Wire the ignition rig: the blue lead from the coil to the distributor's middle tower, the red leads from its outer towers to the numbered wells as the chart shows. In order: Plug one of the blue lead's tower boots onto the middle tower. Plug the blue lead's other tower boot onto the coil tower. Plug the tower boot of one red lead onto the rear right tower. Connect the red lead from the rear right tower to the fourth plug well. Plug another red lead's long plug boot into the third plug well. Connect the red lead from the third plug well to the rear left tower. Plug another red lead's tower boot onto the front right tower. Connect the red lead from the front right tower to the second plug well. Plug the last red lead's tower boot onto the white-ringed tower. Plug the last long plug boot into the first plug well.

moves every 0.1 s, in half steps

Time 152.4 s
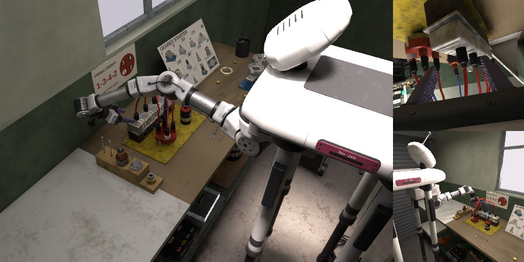C544 R435754532563560550438500579070e484690503

R466498427
R472500439e472502455
R480500454e479496463
R488500473e487498477
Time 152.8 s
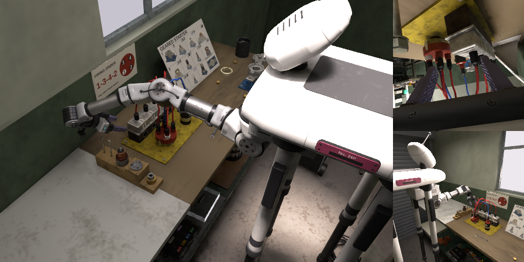C544 R429754519563560550438500579070e478691495

R496500489e495498491
Re497500498
hold
R500500500
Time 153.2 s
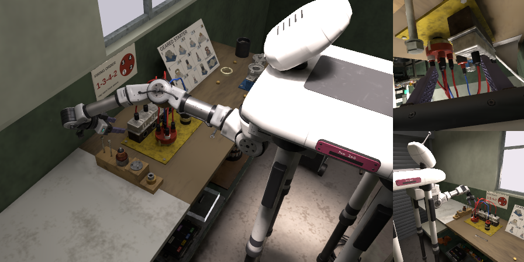C544 R428754518563560550438500579070e477690493

hold
hold
hold
hold
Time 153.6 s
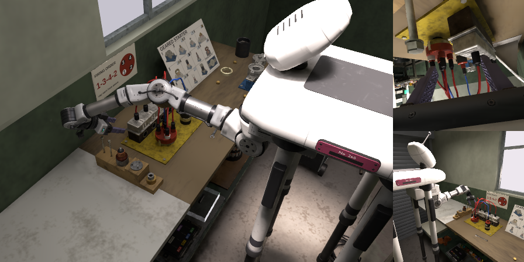C544 R428754518563560550438500579070e477690493

hold
hold
hold
hold
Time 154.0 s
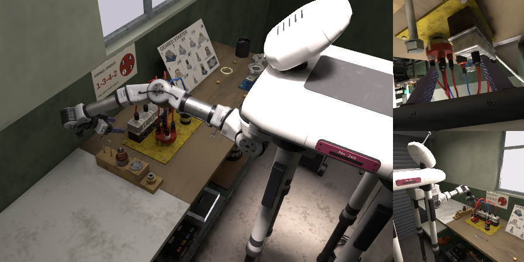C544 R428754518563560550438500579070e477690493

done
